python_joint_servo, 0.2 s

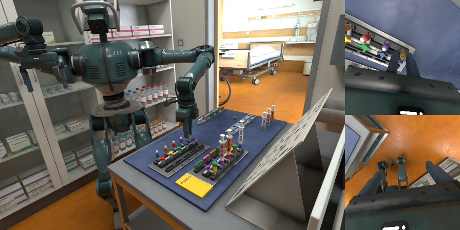R joints 130 53 -103 116 -60 97 -117, 361 -208 312, 0 0 -100, 0 -100 0, 110. L joints 94 57 -108 98 -90 75 88, 468 301 70, 0 0 -100, -73 69 0, 19. Torso joints 393. Base. Camera 1207 87 465, -91 19 -37, 23 97 -7
right.servo_j([2.266, 0.918, -1.798, 2.029, -1.053, 1.688, -2.048])
right.gripper.move(0.110)
left.servo_j([1.638, 0.991, -1.882, 1.714, -1.569, 1.309, 1.533])
left.gripper.move(0.019)
torso.move(0.393)
base.move(0.000, 0.000, 0.000)

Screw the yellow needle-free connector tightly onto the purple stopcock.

left.servo_j([1.636, 0.991, -1.881, 1.715, -1.570, 1.311, 1.556])
